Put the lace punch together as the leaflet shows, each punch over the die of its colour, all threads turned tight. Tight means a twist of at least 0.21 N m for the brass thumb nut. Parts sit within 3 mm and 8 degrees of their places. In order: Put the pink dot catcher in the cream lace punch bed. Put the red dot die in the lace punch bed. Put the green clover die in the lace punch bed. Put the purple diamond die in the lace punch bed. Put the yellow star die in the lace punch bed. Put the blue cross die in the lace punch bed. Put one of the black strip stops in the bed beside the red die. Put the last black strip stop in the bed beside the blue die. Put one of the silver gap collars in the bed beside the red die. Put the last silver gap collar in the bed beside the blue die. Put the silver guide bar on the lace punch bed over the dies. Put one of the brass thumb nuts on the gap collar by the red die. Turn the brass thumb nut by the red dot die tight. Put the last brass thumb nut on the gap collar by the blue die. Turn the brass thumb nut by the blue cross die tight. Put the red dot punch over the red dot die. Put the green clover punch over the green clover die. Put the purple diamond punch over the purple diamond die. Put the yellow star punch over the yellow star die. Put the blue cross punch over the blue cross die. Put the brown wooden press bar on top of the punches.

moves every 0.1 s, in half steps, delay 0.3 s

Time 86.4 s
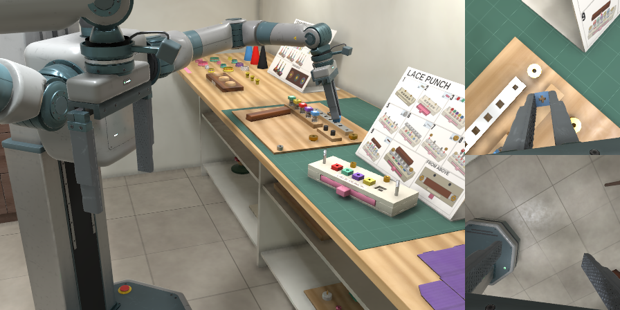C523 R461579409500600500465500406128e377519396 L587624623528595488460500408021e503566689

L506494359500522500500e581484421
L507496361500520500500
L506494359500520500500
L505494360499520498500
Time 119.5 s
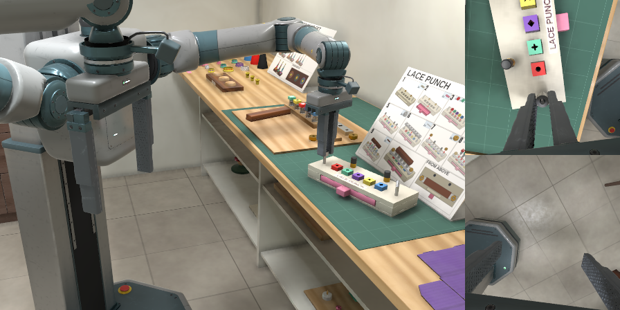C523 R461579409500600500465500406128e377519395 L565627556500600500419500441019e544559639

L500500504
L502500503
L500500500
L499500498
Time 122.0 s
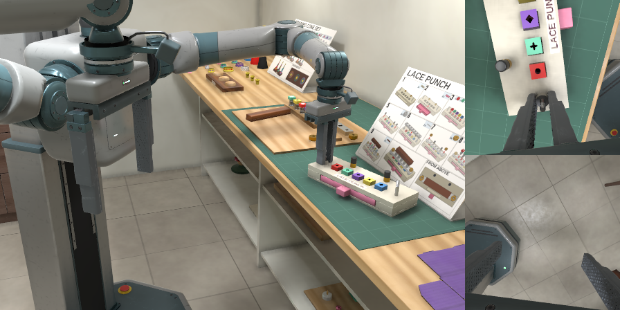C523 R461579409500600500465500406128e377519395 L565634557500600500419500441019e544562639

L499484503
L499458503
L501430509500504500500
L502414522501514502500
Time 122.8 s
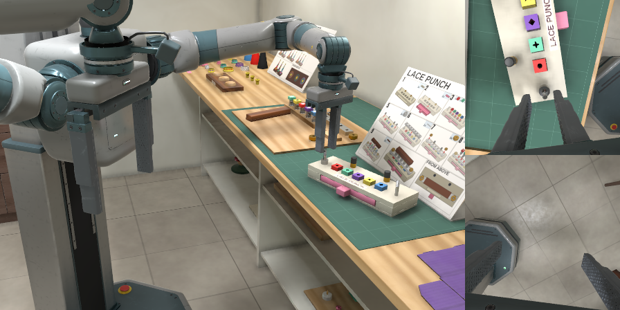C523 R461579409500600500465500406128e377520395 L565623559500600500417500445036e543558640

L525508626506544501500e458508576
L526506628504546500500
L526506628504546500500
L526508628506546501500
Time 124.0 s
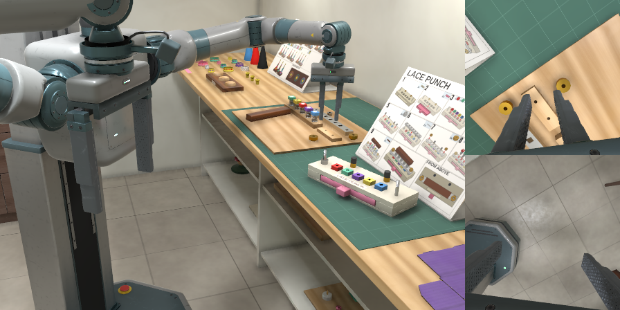C523 R461579409500600500465500406128e377520395 L579623620501600507402500519036e520562675

L529506626505546497500
L527508627505546497500
L527506627505546497500
L527506627505544497500
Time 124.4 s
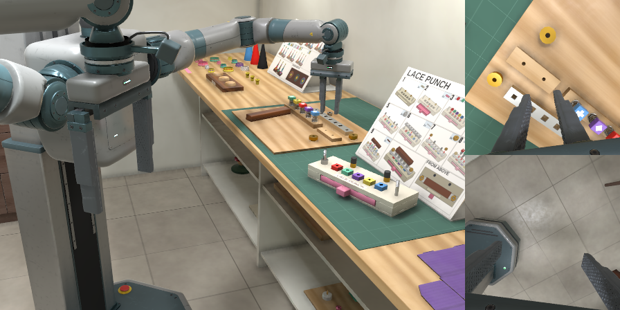C523 R461579409500600500465500406128e377520395 L584624642505600508411501545036e511564683

L528506624505544497500
L528506624504546495500
L527512615504544495500
L522522599504540495500
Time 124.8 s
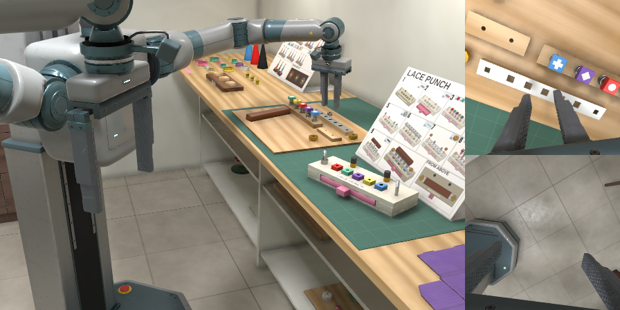C523 R461579409500600500465500406128e377520396 L589626664508599509427500568036e505566688

L517530572504530495500
L509534541502520496500
L503528517
L499516503502504499500
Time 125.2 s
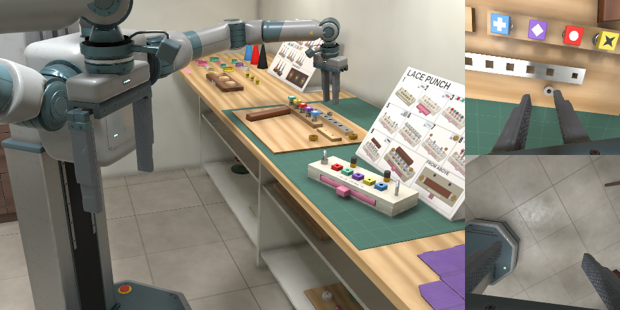C523 R461579409500600500465500406128e377520396 L593629684512599507446501584036e501567690

hold
hold
hold
hold
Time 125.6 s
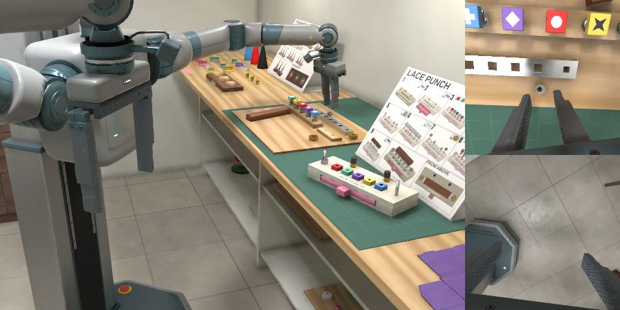C523 R461579409500600500465500406128e377520396 L594634687514599507452500588036e501568691

hold
hold
L498496497
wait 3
L498512497
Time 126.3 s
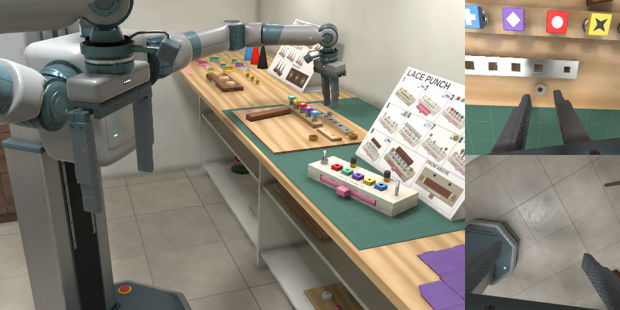C523 R461579409500600500465500406128e377520396 L594634687514599507452500588036e501568691

L498526497
L498532497
L499528498
L499520498
L499514498
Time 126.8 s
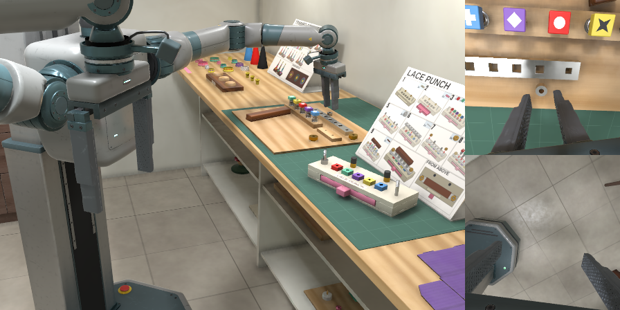C523 R461579409500600500465500406128e377520396 L595636686514599508452500588036e501569691

L497508499
hold
hold
hold
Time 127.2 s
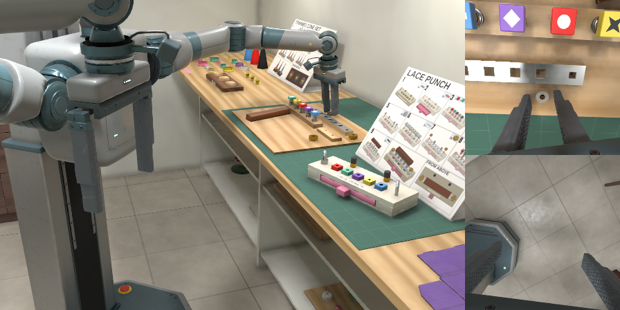C523 R461579409500600500465500406128e377520396 L595640686514599508452500588036e501569691

L498496501500500500464
Le505494497
hold
hold
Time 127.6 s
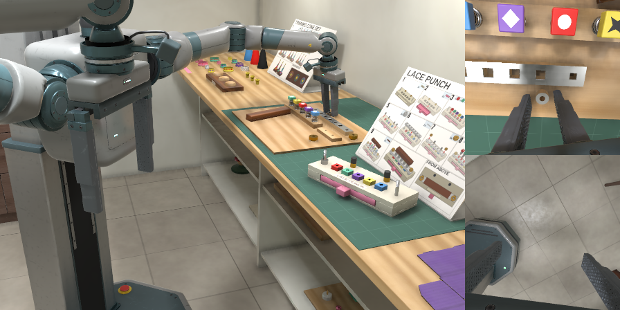C523 R461579409500600500465500406128e377520396 L595641686514599507452500588036e501570691

L499484494
L497458488
L497436464
L493428432
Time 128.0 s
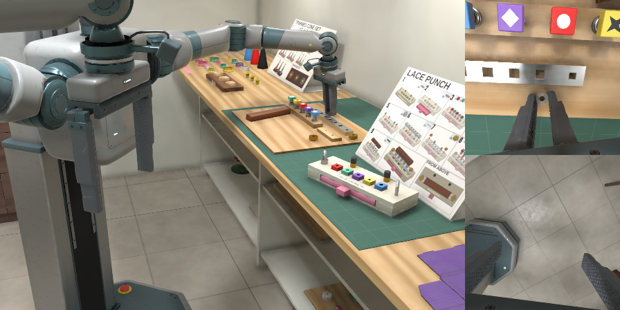C523 R461579409500600500465500406128e377519395 L595641686514599507452500588018e501569691

L491438399
L492450378
Re504498502 L491466369e535484476
L492476366
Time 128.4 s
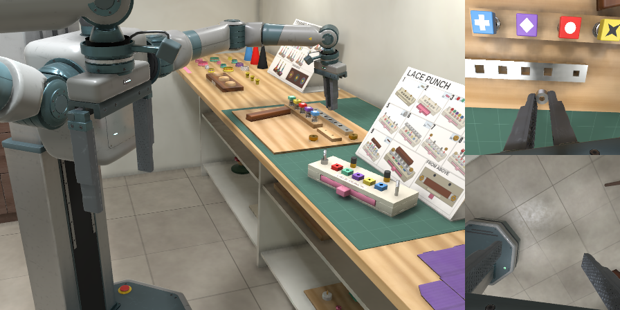C523 R461579409500600500465500406128e377519395 L594632681514599507452500588018e501567691

L491482364
L491486364
L491488364
L492488363
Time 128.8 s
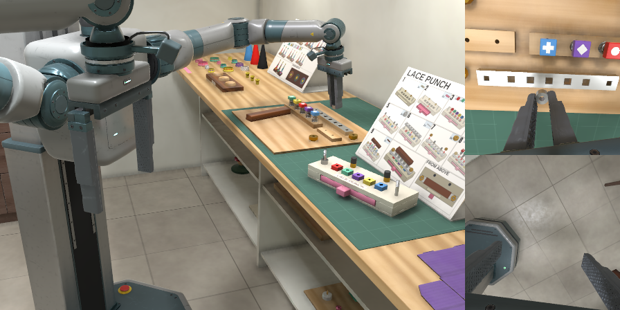C523 R461579409500600500465500406128e377519396 L593626659514599508452500588018e506565687

L493488365e561482443
L495488364
L495486364
L497486363
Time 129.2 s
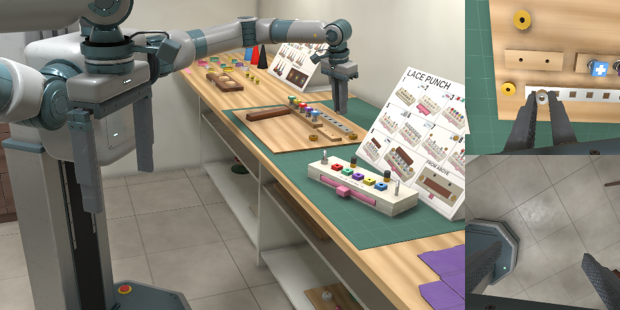C523 R461579409500600500465500406128e377519396 L592624635514599508452500588018e515564680

L498488365
L501488365
L502488364
L504486363e561484398
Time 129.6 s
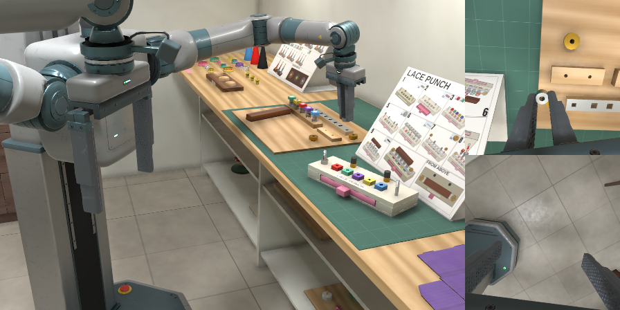C523 R461579409500600500465500406128e377519396 L592622612514599508452500587018e526561669

L505488365e556480394
L508488365
L508488365
L511486366
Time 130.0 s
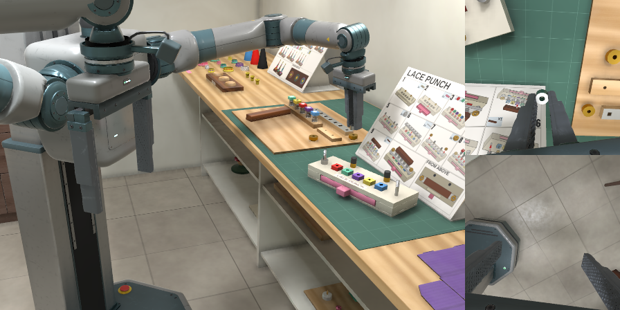C523 R461579409500600500465500406128e377519396 L593620588513599508452500587018e537558653

L512488365
L513488367
L513488367
L513488367
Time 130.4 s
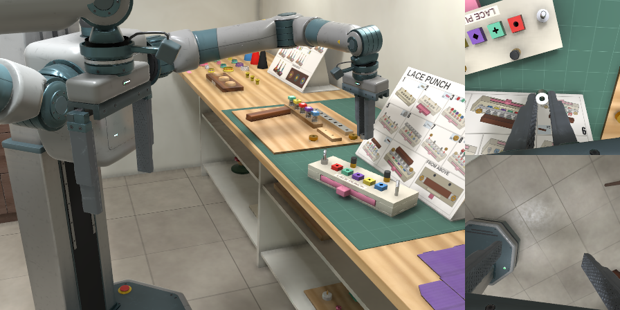C523 R461579409500600500465500406128e377519396 L595618564513599508452499587018e545555634

L513492367
L513494367
L515502373
L512508384
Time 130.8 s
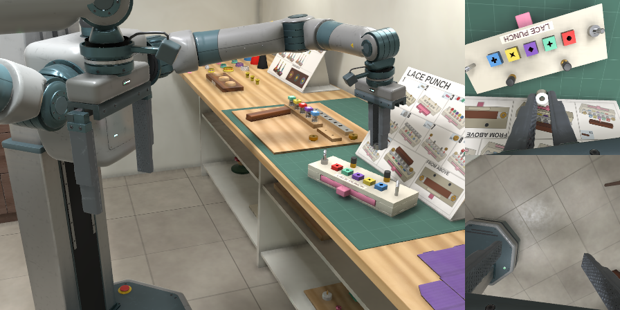C523 R461579409500600500465500406128e377519396 L597616540513599508451499587018e550554611

L509516409
L506520442
L504520472
L502512492
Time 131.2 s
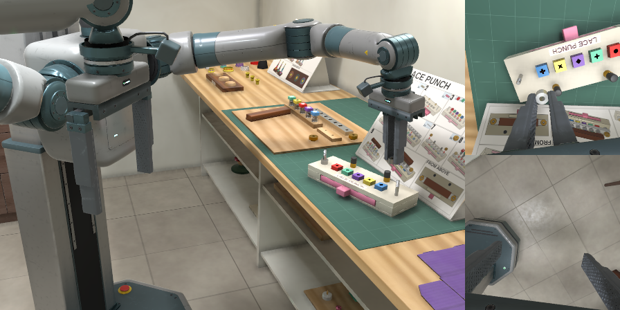C523 R461580409500600500465500406128e377519396 L600617518513599508452499587018e550555587

hold
hold
hold
hold
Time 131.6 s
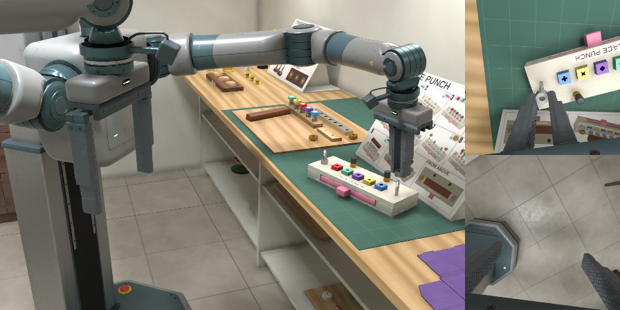C523 R461579409500600500465500406128e377519396 L601620509514599508452500588018e549557578

hold
L500498504
L500498507
hold
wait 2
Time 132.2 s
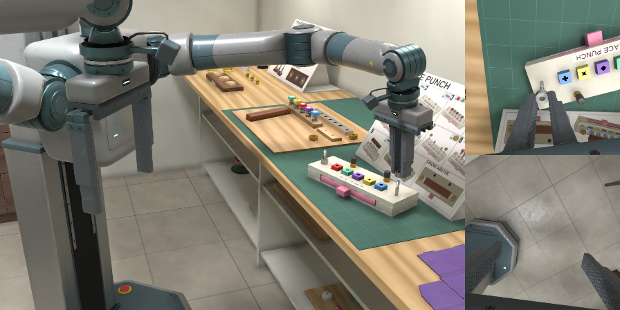C523 R461579409500600500465500406128e377519396 L601620510514599508452500588018e549557578

L498498501
hold
L497500499
L497502499
L498506501
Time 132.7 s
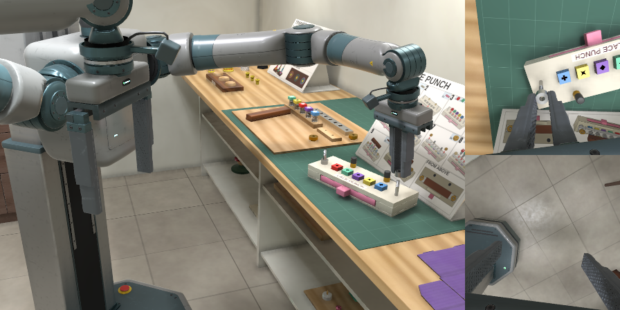C523 R461579409500600500465500406128e377519396 L601620510514599508452500588018e549557579

L498510501
L499512503
L499512503
L498512504
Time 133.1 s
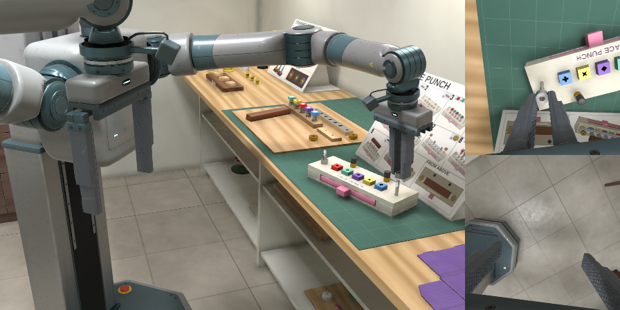C523 R461579409500600500465500406128e377519396 L601621509514599508452500588018e549557578

L498512504
L498514504
L499514503
L498512501
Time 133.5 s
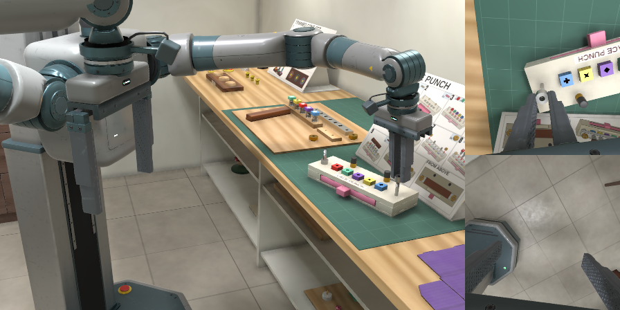C523 R461579409500600500465500406128e377519396 L601623509514599508452500588018e549558578

L500508500
L499506498
hold
L497502502
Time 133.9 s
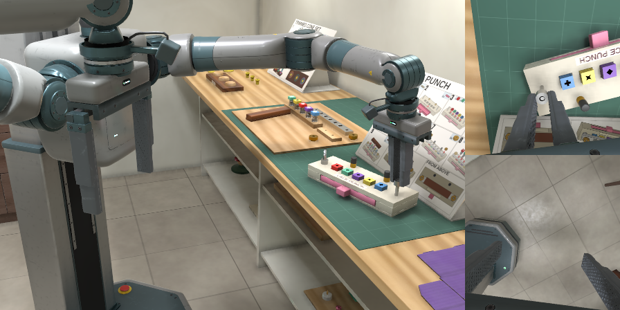C523 R461579409500600500465500406128e377519396 L601626509514599508452500588018e549560579

L496500505
L495500508
L499500506
L503500505
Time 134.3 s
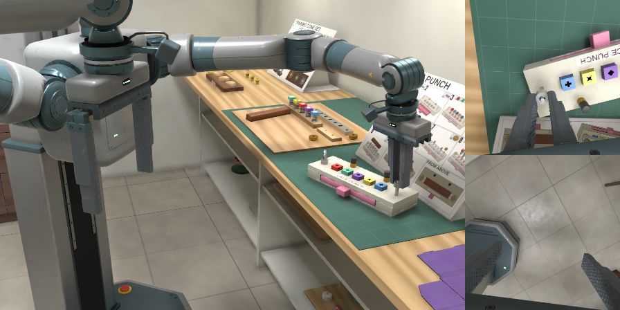C523 R461579409500600500465500406128e377519396 L601627509514599508452500588018e549561578

L501502502
hold
L494500499
hold
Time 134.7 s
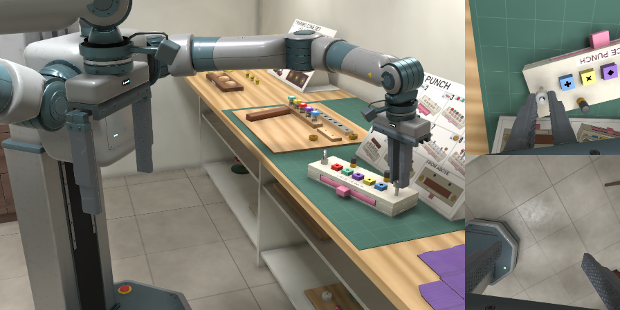C523 R461579409500600500465500406128e377519396 L601627510514599508452500588018e550561579

L496500500
L498504501
L499508503
L499512503
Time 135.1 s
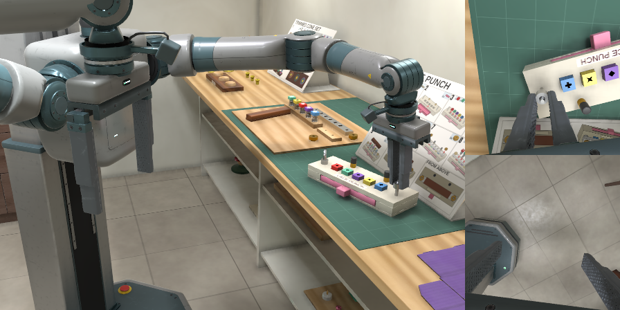C523 R461579409500600500465500406128e377519396 L601628510514599508452500588018e549561579

L499512503
L499512503
L499512503
L499512503
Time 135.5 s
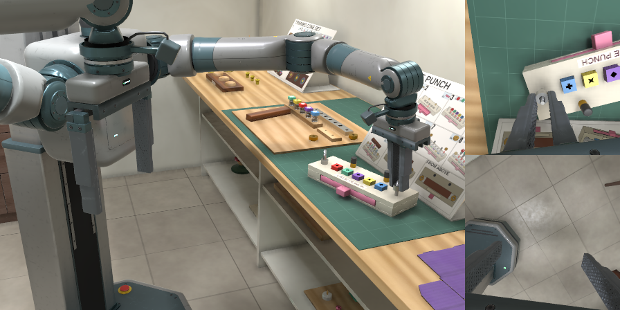C523 R461579409500600500465500406128e377519396 L601629509514599508452500588018e550562579

L499512503
L499512503
L497510502
hold
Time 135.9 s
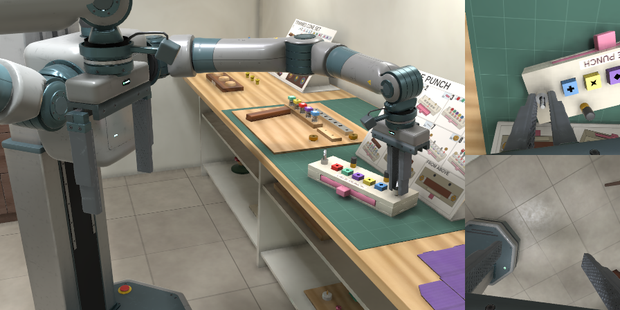C523 R461579409500600500465500406128e377519396 L601632510514599508452500588018e550563579

hold
hold
L499498503
hold
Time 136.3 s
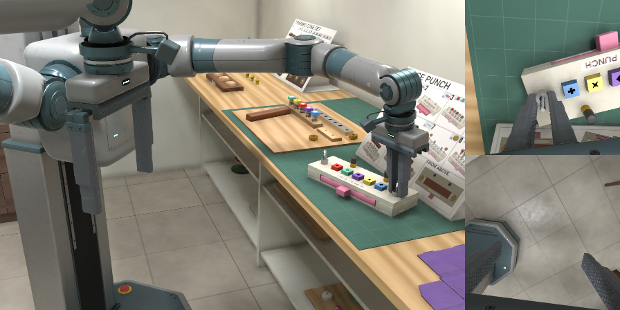C523 R461579409500600500465500406128e377519396 L601633510514599508452500588018e550564579

hold
hold
L499498503500500500512
hold
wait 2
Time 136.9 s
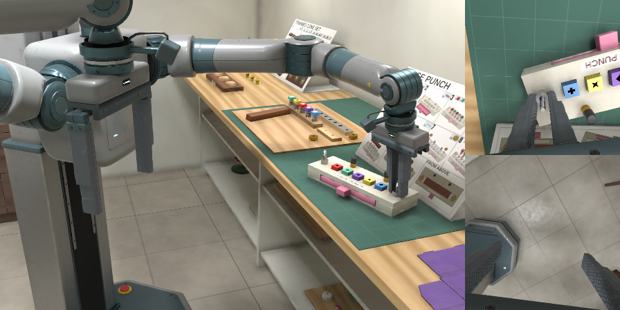C523 R461579409500600500465500406128e377519396 L601633510514599508452500588018e550564579

hold
L497476502
L498450504
L494418525500496500500
L490404551498490501516
L485410585499482503500
